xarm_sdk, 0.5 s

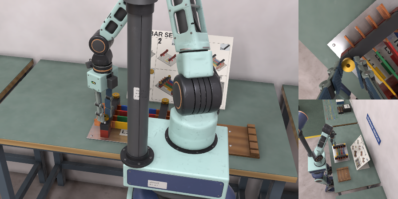R 234 312 100, -1 0 -100, 90 -43 -1, 28. Base. Camera -785 10 860, 83 12 -55, 16 -99 3
arm.set_servo_cartesian([234.2, 312.1, 100.2, -179.7, 0.1, 64.8])
arm.set_gripper_position(170)
base.move(0.0, 0.0, 0.0)

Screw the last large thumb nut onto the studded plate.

arm.set_servo_cartesian([233.7, 312.2, 89.6, -179.7, 0.1, 64.8])
arm.set_gripper_position(101)
base.move(-0.1, 0.1, 0.0)
